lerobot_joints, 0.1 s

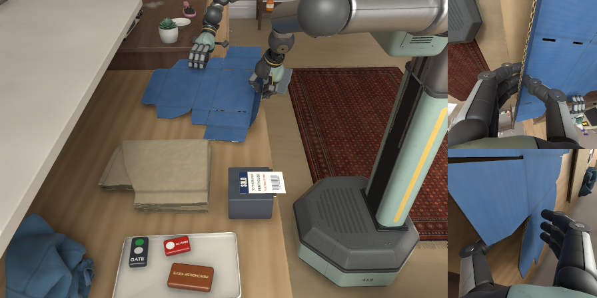R joints 73 45 -87 61 -45 32 42, 702 -225 60, 25 69 -68, 22 64 73, 64, tips 0 -42 145, 23 40 146, 0 40 147, -23 40 146. L joints 101 27 -115 119 -47 -12 -9, 476 5 92, 18 -36 -92, 98 -6 21, 0, tips 0 7 143, 23 -6 145, 0 -8 145, -23 -10 146. Torso joints 727. Base. Camera 601 1086 721, 0 -77 -64, -100 1 -1
{"right_j1.pos": 72.5, "right_j2.pos": 45.2, "right_j3.pos": -87.5, "right_j4.pos": 61.3, "right_j5.pos": -45.0, "right_j6.pos": 32.2, "right_j7.pos": 41.6, "right_grip.pos": 51, "right_thumb_x.pos": 0.0, "right_thumb_y.pos": -41.6, "right_thumb_z.pos": 144.7, "right_index_x.pos": 23.0, "right_index_y.pos": 39.7, "right_index_z.pos": 146.5, "right_middle_x.pos": 0.0, "right_middle_y.pos": 39.8, "right_middle_z.pos": 146.6, "right_ring_x.pos": -23.0, "right_ring_y.pos": 39.8, "right_ring_z.pos": 146.4, "left_j1.pos": 100.6, "left_j2.pos": 26.9, "left_j3.pos": -114.8, "left_j4.pos": 118.9, "left_j5.pos": -46.8, "left_j6.pos": -11.7, "left_j7.pos": -8.8, "left_grip.pos": 0, "left_thumb_x.pos": 0.0, "left_thumb_y.pos": 7.2, "left_thumb_z.pos": 142.8, "left_index_x.pos": 23.0, "left_index_y.pos": -6.1, "left_index_z.pos": 145.0, "left_middle_x.pos": 0.0, "left_middle_y.pos": -8.1, "left_middle_z.pos": 145.5, "left_ring_x.pos": -23.0, "left_ring_y.pos": -9.8, "left_ring_z.pos": 146.5, "t1.pos": 727.4, "forward.pos": 0.0, "left.pos": 0.0, "turn_left.pos": 0.0}

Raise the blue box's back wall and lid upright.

{"right_j1.pos": 73.2, "right_j2.pos": 41.8, "right_j3.pos": -88.1, "right_j4.pos": 59.8, "right_j5.pos": -45.7, "right_j6.pos": 32.3, "right_j7.pos": 40.9, "right_grip.pos": 47, "right_thumb_x.pos": 0.0, "right_thumb_y.pos": -39.4, "right_thumb_z.pos": 144.7, "right_index_x.pos": 23.0, "right_index_y.pos": 38.0, "right_index_z.pos": 146.5, "right_middle_x.pos": 0.0, "right_middle_y.pos": 38.1, "right_middle_z.pos": 146.6, "right_ring_x.pos": -23.0, "right_ring_y.pos": 38.0, "right_ring_z.pos": 146.4, "left_j1.pos": 100.3, "left_j2.pos": 27.4, "left_j3.pos": -114.8, "left_j4.pos": 118.8, "left_j5.pos": -46.2, "left_j6.pos": -11.6, "left_j7.pos": -9.3, "left_grip.pos": 0, "left_thumb_x.pos": 0.0, "left_thumb_y.pos": -6.9, "left_thumb_z.pos": 135.2, "left_index_x.pos": 23.0, "left_index_y.pos": 0.5, "left_index_z.pos": 142.3, "left_middle_x.pos": 0.0, "left_middle_y.pos": -0.2, "left_middle_z.pos": 142.4, "left_ring_x.pos": -23.0, "left_ring_y.pos": 1.0, "left_ring_z.pos": 141.4, "t1.pos": 727.4, "forward.pos": 0.0, "left.pos": 0.1, "turn_left.pos": 0.0}
